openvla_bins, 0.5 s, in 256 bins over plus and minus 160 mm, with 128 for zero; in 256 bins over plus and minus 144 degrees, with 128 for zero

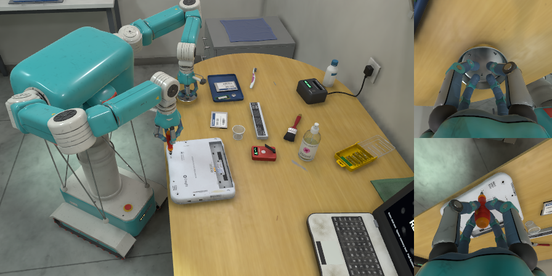R -126 -1 1134, -1 71 70, 91 -29 30, 17, tips 0 -16 121, 14 0 122, 0 14 122, -16 0 122. L -90 -194 1491, -3 72 70, 16 69 -71, 22, tips 0 17 123, 17 0 123, 0 -18 124, -17 0 123. Base. Camera 1674, 3 -72 -69

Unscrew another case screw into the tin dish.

129 129 129 126 168 167 4 128 128 128 128 128 128 128 128 128 128 128 128 128 128 128 128 128 128 43 128 128 128 128 128 128 128 128 128 128 128 128 128 128 128
